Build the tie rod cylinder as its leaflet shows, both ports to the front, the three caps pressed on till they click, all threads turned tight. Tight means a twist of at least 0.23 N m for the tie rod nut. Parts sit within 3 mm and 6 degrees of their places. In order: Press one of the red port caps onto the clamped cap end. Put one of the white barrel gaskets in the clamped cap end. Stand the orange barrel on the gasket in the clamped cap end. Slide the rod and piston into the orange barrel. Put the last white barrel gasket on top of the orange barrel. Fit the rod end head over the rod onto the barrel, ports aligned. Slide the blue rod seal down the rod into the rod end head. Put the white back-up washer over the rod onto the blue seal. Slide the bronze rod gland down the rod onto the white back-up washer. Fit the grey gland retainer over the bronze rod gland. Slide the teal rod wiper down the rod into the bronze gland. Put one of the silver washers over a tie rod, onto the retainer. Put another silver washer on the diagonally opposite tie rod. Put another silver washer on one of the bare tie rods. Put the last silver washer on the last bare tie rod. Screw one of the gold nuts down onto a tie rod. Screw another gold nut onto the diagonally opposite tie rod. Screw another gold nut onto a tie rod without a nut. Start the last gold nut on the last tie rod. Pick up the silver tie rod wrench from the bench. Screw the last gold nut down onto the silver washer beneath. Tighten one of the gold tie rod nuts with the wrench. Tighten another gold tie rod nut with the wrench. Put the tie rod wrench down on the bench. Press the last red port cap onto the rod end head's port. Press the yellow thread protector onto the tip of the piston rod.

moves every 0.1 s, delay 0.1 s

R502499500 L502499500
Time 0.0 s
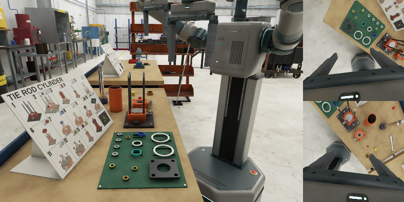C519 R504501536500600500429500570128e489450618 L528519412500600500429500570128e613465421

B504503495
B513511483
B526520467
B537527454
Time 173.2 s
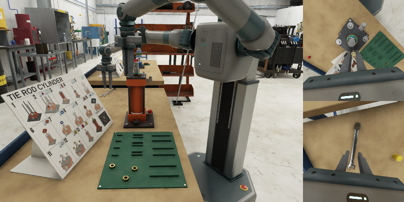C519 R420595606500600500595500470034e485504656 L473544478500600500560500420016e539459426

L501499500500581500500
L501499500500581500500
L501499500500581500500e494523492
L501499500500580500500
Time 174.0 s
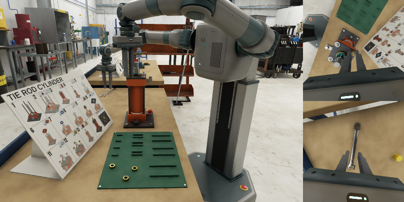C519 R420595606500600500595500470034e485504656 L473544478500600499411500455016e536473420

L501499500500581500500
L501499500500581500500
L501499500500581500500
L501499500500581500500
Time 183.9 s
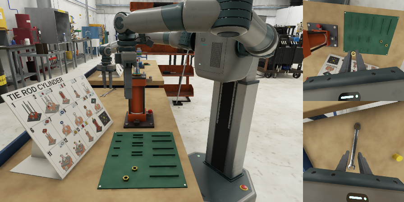C519 R420595606500600500595500470034e485504656 L477554438499600499532500405016e552482397

L517443568501453499500
L517444568501452499500
L517448571501451499500
L518454574501449500500
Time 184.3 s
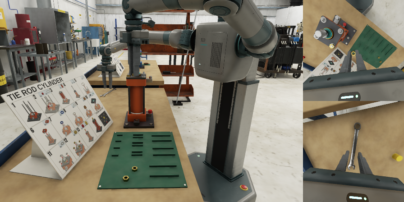C519 R420595606500600500595500470034e485504656 L482534462500600500578500438016e548464410

L519468576501447500500e489454551
L519483576501446500500e488460552
L517504565501454500500
L513522550501464500500
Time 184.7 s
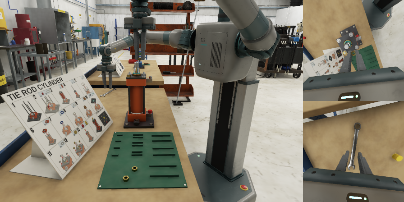C519 R420595606500600500595500470034e485504656 L488525486500600500599500490016e545450425

L508538530501478500500
L505544514501488500500
L503535505
hold
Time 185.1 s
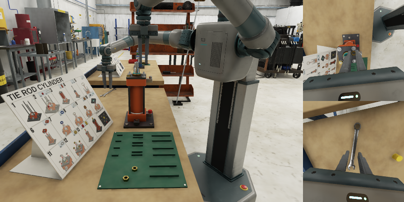C519 R420595606500600500595500470034e485503656 L490536496500600500599500515016e541452430

hold
hold
hold
hold
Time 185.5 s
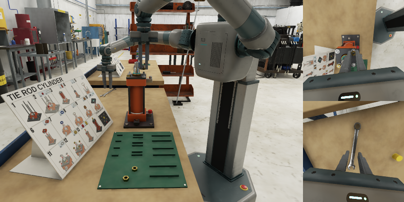C519 R420595606500600500595500470034e485503656 L490539496500600500599500516016e541453430

L501503500500493500500
L501507500500488500500
L501509500500488500500
L502510500500497500500
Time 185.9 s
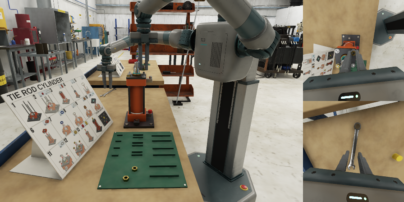C519 R420595606500600500595500470034e485503656 L490541496500600500597500524016e540453430

L502507499500521500500
L502504500500547500500
L501501500500567500500
L500501500500577500500
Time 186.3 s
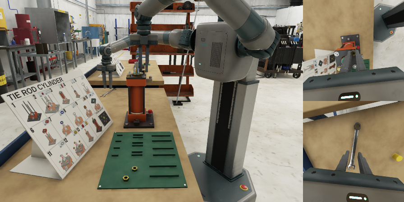C519 R420595606500600500595500470034e485503656 L490542496500600500599500489016e539457428

L500501500500581500500
L500501500500582500500
L500501500500582500500
L500501500500582500500
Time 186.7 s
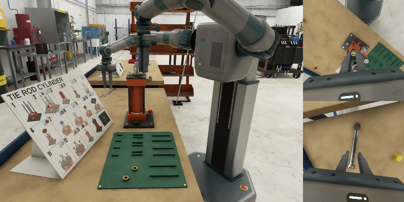C519 R420595606500600500595500470034e485503656 L490542496500600500555500417016e536466425

L500501500500582500500
L501501500500582500500
L501501501500583500500e493523497
L501501501500583500500
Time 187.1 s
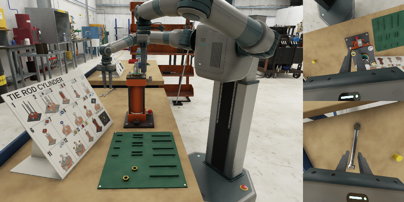C519 R420595606500600500595500470034e485503656 L490542496500600500471500404016e534473423

L501501501500582500500
L501501501500580500500
L501501501500579500500
L501501501500579500500
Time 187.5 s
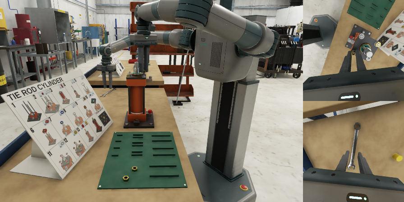C519 R420595606500600500595500470034e485503656 L490543496500600500408500461016e532479423

L501501501500579500500
L501501501500579500500
L501501500500579500500
L501501500500579500500
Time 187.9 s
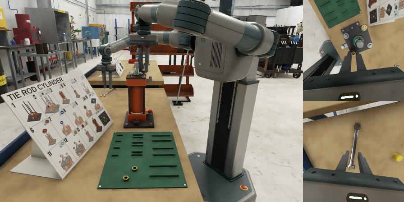C519 R420595606500600500595500470034e485503656 L490543496499600500410500543016e531485422

L501501500500578499500e496514502
L501501500500578500500
L501501500500578500500
L501501500500579500500
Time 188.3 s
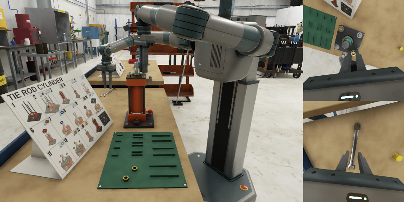C519 R420595606500600500595500470034e485504656 L490543496500600500471500596016e530489422

L501501500500568500500
L501501500500546500500
hold
L501501500500510500500
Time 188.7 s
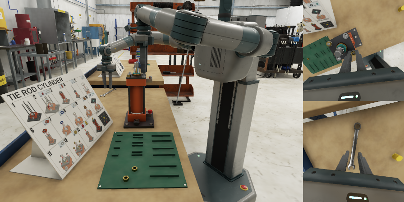C519 R420595606500600500595500470034e485504656 L490543496500600500527500596016e529492422

hold
hold
hold
L501500500500477500510e503480501
